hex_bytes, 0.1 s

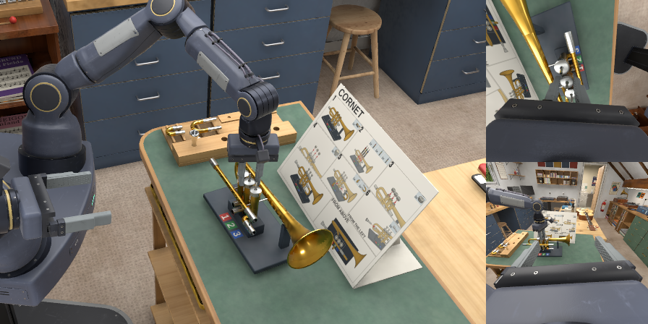R -197 732 735, 90 15 42, 44 -13 -89, 110. L 84 973 1062, 0 100 0, -100 0 -9, 27. Base. Camera 1130, 5 65 75, 100 -7 0

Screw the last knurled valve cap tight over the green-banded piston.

800800800800800800000800800800801801945D92800800800
